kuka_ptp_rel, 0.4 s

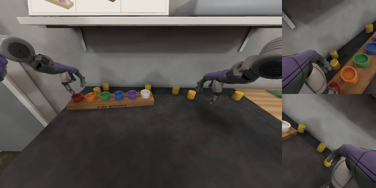R joints 140 73 -89 118 -109 69 -135, 552 -275 96, 8 0 -100, 99 8 8, 65, tips 15 6 124, 24 87 125, 7 86 125, -10 41 66. L joints 132 65 -81 91 90 -65 15, 617 309 94, -2 -12 -99, -97 23 -1, 50, tips 15 -14 125, 23 -79 125, 6 -79 125, -10 -40 66. Torso joints 236. Base. Head 0 35. Camera 224 0 334, 82 0 -57, 0 -100 0

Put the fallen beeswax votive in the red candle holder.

R: GRIP(65.0)
L: PTP_REL {A1 0.26, A2 -2.16, A3 -0.30, A4 2.20, A5 -5.55, A6 0.65, A7 -8.57}
L: GRIP(50.2)
